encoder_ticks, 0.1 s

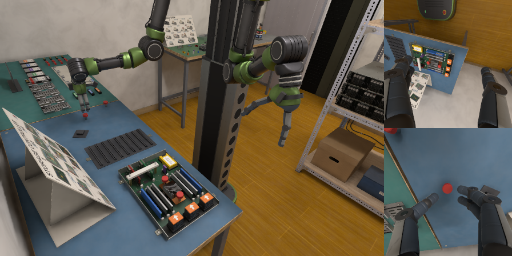R joints 16 9 77 -40 -85 -90, 483 -411 77, 0 1 -100, 22 97 1, 36, tips 0 -27 145, 12 26 147, -12 26 147. L joints 57 -14 141 -5 -101 -146, 257 433 305, 19 -26 -95, 4 97 -25, 126, tips 0 75 146, 12 -74 147, -12 -74 146. Torso joints 827. Base. Camera 872 681 702, -62 -55 -57, -70 71 7
2234,2151,2921,1595,1086,1025,36,0,-27,145,12,26,147,-12,26,147,2697,1888,3658,1990,903,382,126,0,75,146,12,-74,147,-12,-74,146,827,0,0,2048

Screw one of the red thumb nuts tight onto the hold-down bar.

2240,2150,2894,1591,1134,1015,36,0,-27,145,12,26,147,-12,26,147,2696,1888,3657,1990,904,383,126,0,75,146,12,-74,146,-12,-74,146,827,0,0,2048
